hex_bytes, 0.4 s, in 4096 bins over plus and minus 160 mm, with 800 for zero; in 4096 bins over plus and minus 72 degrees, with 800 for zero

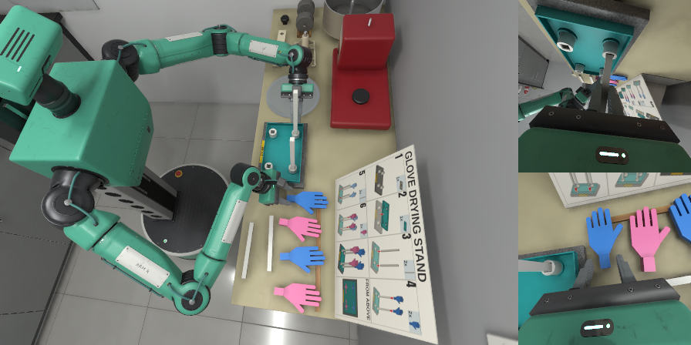R -15 889 292, 58 81 -6, -10 0 -99, 44. L 26 813 556, -10 61 -78, 99 0 -12, 12. Base. Camera 1739, -12 91 40, 99 13 0

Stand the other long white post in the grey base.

8007F67F980080080099086280284A800800800FFF800800800
